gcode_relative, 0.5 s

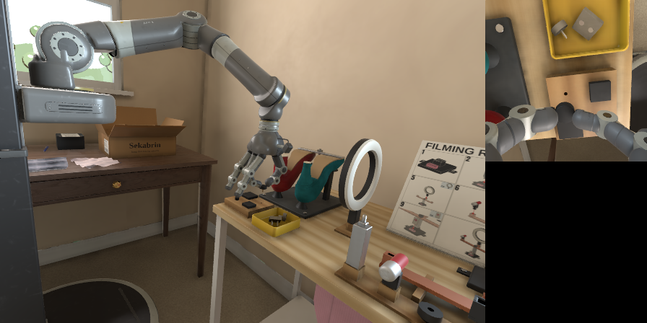R 496 -369 81, 1 0 -100, -97 25 -1, 15, tips 0 -21 158, 30 105 172, 0 17 160, -30 104 172. Base. Camera -63 -826 312, 69 69 -22, 72 -69 8

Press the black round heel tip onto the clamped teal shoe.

G91 G1 X9.2 Y-7.4 Z91.2 A0.1 B0.2 C0.0 S0.4
M100 (thumb) 0.0 1.2 -0.8
M100 (index) 0.0 -4.6 2.1
M100 (middle) 0.0 -0.9 -1.3
M100 (ring) 0.0 -4.6 2.1
